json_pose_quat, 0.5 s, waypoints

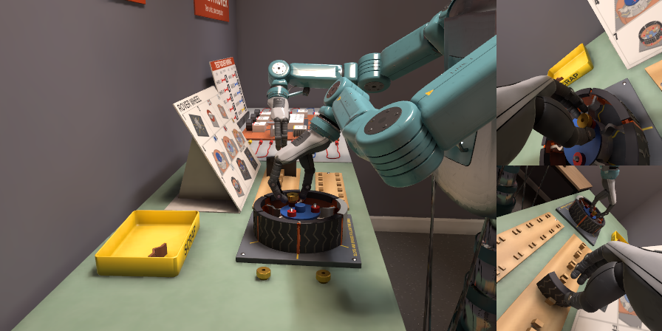R 494 -358 93, 0 0 -100, 1 100 0, 24, tips 15 27 125, 24 66 125, 7 66 125. L 448 24 77, 0 0 -100, -94 -33 0, 27, tips 15 -26 125, 24 -67 126, 6 -68 126. Base. Camera 421 888 387, 13 -95 -27, -99 -13 -2
{"right": {"position": [0.494, -0.358, 0.093], "rotation": [0.001, -0.004, -1.000, -0.002], "gripper": 0.024, "thumb": [0.015, 0.027, 0.125], "index": [0.024, 0.066, 0.125], "middle": [0.007, 0.066, 0.125]}, "left": {"position": [0.448, 0.024, 0.077], "rotation": [0.001, -0.815, 0.580, 0.000], "gripper": 0.027, "thumb": [0.015, -0.026, 0.125], "index": [0.024, -0.067, 0.126], "middle": [0.006, -0.068, 0.126]}, "base": [0.000, 0.000, 0.000]}

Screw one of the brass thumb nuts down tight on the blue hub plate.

{"right": {"rotation": [0.001, 0.003, -1.000, -0.003], "thumb": [0.015, 0.028, 0.125], "index": [0.023, 0.067, 0.125]}, "left": {"rotation": [-0.001, -0.748, 0.664, 0.003], "gripper": 0.004, "thumb": [0.015, -0.037, 0.122], "index": [0.023, -0.059, 0.124], "middle": [0.007, -0.060, 0.123]}}
